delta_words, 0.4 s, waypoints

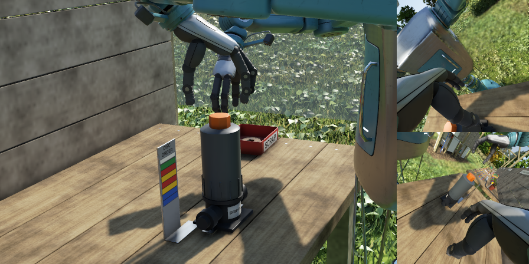R 57 334 1280, 0 100 0, -41 0 -91, 69, tips 15 4 125, 21 88 125, 4 89 125. L 21 217 899, 0 100 0, -100 0 0, 74, tips 15 -2 124, 21 -91 125, 4 -92 125. Base. Camera 509, -1 30 96, 100 5 0

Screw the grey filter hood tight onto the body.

R right 0 open 1t499501500i500500500m500500500 L near 2 ccw 1 close 1t500500500i500499500m500500500
